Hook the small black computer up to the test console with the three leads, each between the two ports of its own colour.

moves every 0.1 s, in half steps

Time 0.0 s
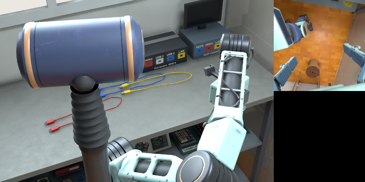C537 R550691453500600501570499572138e522646372

R500500500500500500460
R490504508500498500460e493490502
R473508518501494502460e482476506
R452514534501488502460e485474511
R435520546503484503460
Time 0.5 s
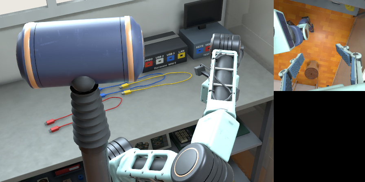C537 R542694458499600502565499576096e520642374

R424524555505482505460
R419524560504482507460
R417524562504482507460
R417526562505480505500e530490545
R417526562504480507500e533488551
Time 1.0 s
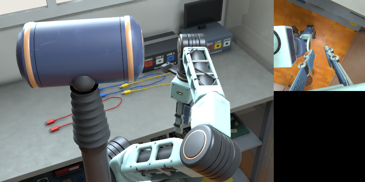C537 R520701475494600504550499586035e525638383

R414526563504480507500e529484559
R414526563504480507500e525482566
R415526561504480507500e521480573
R417526562504480507500e518478579
R417526562504480507500e514478586
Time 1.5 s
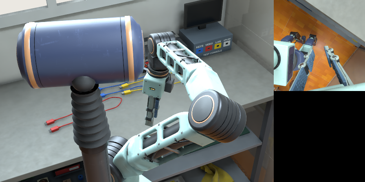C537 R497708492488599505533500594035e531632402

R417526562502480509500
R417524562502480509500
R416524564504480507500
R416524564504482507500e494488599
R417526562502482509500
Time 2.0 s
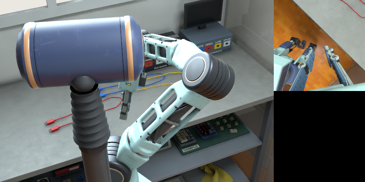C537 R474715508481598502515500599035e530626429

R416526564502480509500
R414526563502480509500
R414526563502480507500
R416526564502480507500
R416526564502482509500
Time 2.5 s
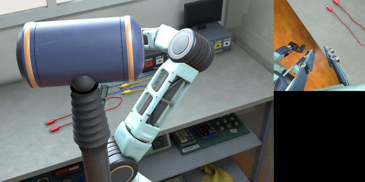C537 R451722525474597498496501600035e524628460

R416526564502482509500
R414526563502480507500
R414526565502480507500
R416526566500480508500
R416528564500480508500
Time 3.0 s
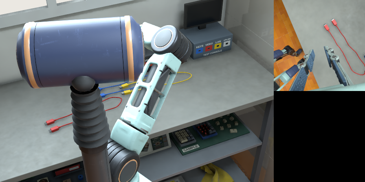C537 R428729543468595491477501597035e514640488

R417528562500482506500
R417526562500482506500
R417526562500482506500
R414528563500480508500
R414528563500480508500
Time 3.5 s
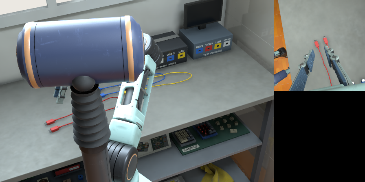C537 R406736559465592484459501591035e495658509

R420530558499482506500
R425532551499484504500
R441534537501488504500
R465536518501492504500
R484526506
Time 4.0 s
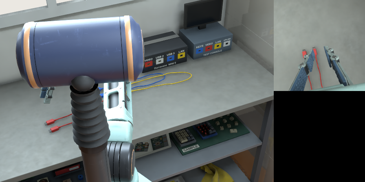C537 R390745569464590478448501586035e473675517

hold
hold
R502500500
hold
B500499500
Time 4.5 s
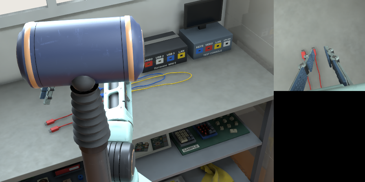C537 R390745569464591478449500586035e473675518

B499497500
B498494500
B497490500
B496487500
B496483500
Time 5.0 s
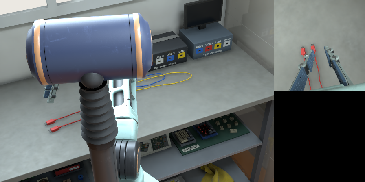C537 R395745572464591478449500586035e476675520

B495481500
B494478500
B493476500
B492473500
B492471500
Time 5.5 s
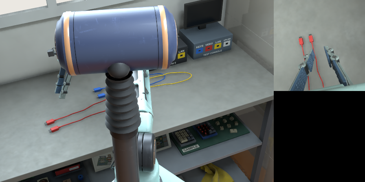C537 R406745579464591478449500586035e488675526

B492469500
B491466500
B490465500
B489463499
B489463499
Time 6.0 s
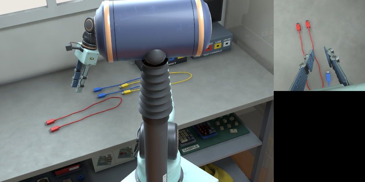C537 R424745589463591478449500586035e504675536

B490462500
B490461500
B489461500
B489461500
B489460500
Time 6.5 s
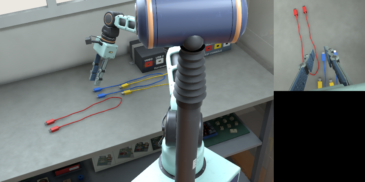C537 R443745600463591478449500586035e523675547

B489461500
B490463500
B490465500
B490465500
B490466500
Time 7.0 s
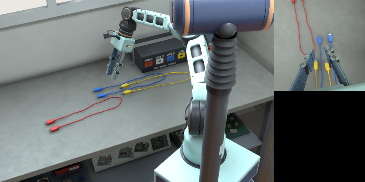C537 R461745610463591478449500586035e541675558

B491468500
B492470500
B493473500
B493475500
B494478500
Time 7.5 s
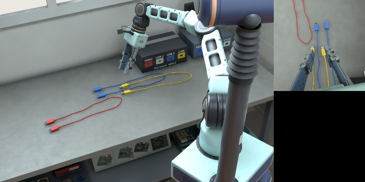C537 R474745618463591478449500586035e555675566

B495481500
B496484499
B496487499
B497490500
B498493501
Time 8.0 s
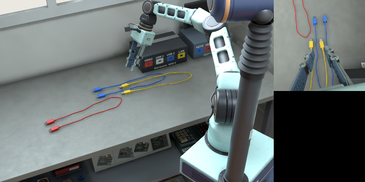C537 R481745622463590478449500586035e563675571

hold
hold
hold
hold
hold
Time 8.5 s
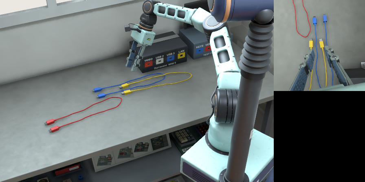C537 R481745623463591478449500586035e563675571

R494516499
R488534497500502500500e491506502
R482554498500504500500e487508501
R478564497500506500500
R475570492
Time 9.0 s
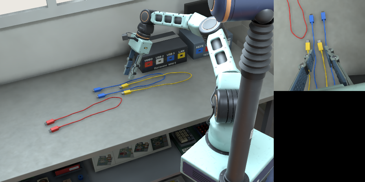C537 R477758622463590479451500587035e561678572

R477564492
R483546494502502500500
R487530493e492502500
R493514496
hold
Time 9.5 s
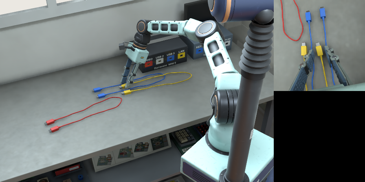C537 R473767620462591480452499588035e558683572

hold
hold
R500502500498500500466
hold
hold
hold
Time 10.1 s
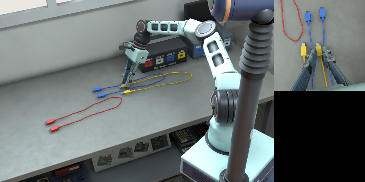C537 R473767620462590480452500588018e557683572

hold
hold
R502490500
R502470500
R504446501500506500500
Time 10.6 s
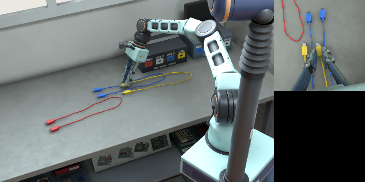C537 R473764620463590480452500588017e558681572

R510426502500514500500
R531428510500524500500
R563454520500530500500
R588478528500534500500
R598492529498536501500
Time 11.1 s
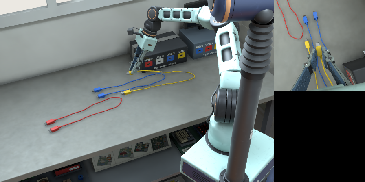C537 R486750624459591489474499596017e573668569

R600500529498536500500
R600502529500536500500e568468474
R599500531500536500500
R602500529500536498500
R602502529499536498500
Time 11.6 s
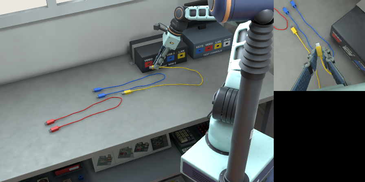C537 R513750632457590504508500600017e592661561

R602500529500536500500
R600500529500534500500
R599500531500534498500
R598502530500534498500
R599500531500536500500e529484474
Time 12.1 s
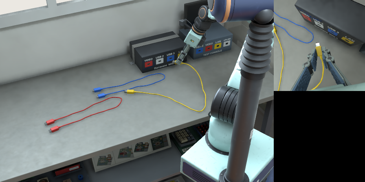C537 R541750640461591517540500591017e604657553

R602498529500536500500e524484477
R602500529500536498500
R601502531500536498500
R599500531500536500500
R604500530500536498500
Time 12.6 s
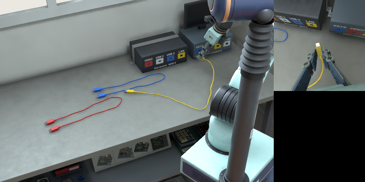C537 R569750648469591529569500572017e610655548

R600500529500536498500
R601502531500536498500e521514491
R597504532500536500500
R583512541500534500500e512534509
R556522557502528499500
